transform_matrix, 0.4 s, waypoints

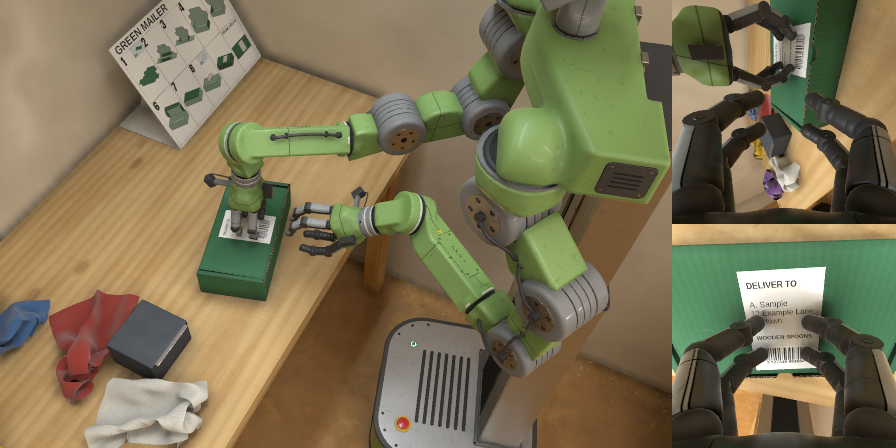R 564 11 910, 3 0 -100, 3 -100 0, 34, tips 19 -25 147, 18 25 146, -18 25 146, -18 -25 146. L 437 62 973, 87 -2 -49, -49 -3 -87, 38, tips 18 27 146, 18 -27 147, -18 -26 146, -18 27 146. Base. Camera 232 900 2113, 10 -61 -79, -98 -19 2
right matrix: 0.999 0.032 0.027 0.564 0.032 -0.999 -0.002 0.011 0.027 0.003 -1.000 0.910; gripper: 0.034; thumb: 0.019 -0.025 0.147; index: 0.018 0.025 0.146; middle: -0.018 0.025 0.146; ring: -0.018 -0.025 0.146
left matrix: -0.002 -0.487 0.874 0.437 -0.999 -0.030 -0.019 0.062 0.036 -0.873 -0.486 0.973; gripper: 0.038; thumb: 0.018 0.027 0.146; index: 0.018 -0.027 0.147; middle: -0.018 -0.026 0.146; ring: -0.018 0.027 0.146
base: 0.000 0.000 0.000

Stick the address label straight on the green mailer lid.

right matrix: 0.999 0.031 0.027 0.542 0.031 -1.000 -0.003 0.010 0.027 0.003 -1.000 0.914; thumb: 0.018 -0.025 0.147; index: 0.018 0.025 0.147; middle: -0.018 0.025 0.147; ring: -0.018 -0.025 0.147
left matrix: -0.002 -0.487 0.873 0.437 -0.999 -0.030 -0.019 0.062 0.035 -0.873 -0.487 0.974
